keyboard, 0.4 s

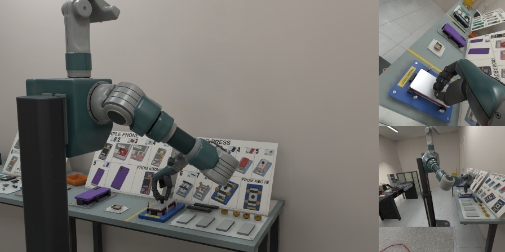R -109 499 1467, 0 100 -2, -91 1 42, 17, tips 15 30 124, 24 63 126, 6 60 125, -10 42 56, -22 42 51. Base. Camera 561, 0 14 99, 100 0 0

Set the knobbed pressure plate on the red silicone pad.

> a1 f7 w1 x15 thumb -1 1 -1 index 0 -1 0
